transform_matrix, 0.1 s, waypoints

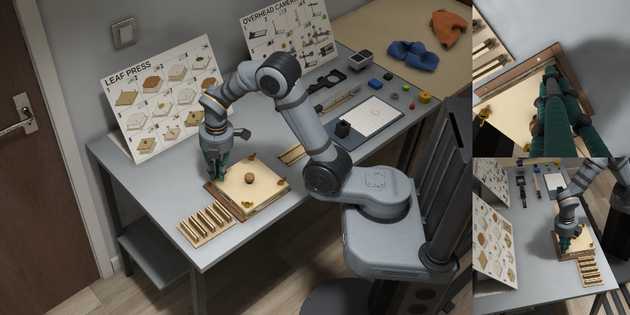R 525 -149 861, 0 -1 -100, 86 -52 0, 17. Base. Camera 376 953 2057, 6 -70 -71, -100 -9 1
matrix: 0.516 0.857 0.000 0.525 0.857 -0.516 -0.007 -0.149 -0.006 0.004 -1.000 0.861; gripper: 0.017
base: 0.000 0.000 0.000

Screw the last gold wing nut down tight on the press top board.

matrix: 0.941 0.339 0.004 0.525 0.339 -0.941 -0.007 -0.149 0.002 0.008 -1.000 0.862; gripper: 0.009
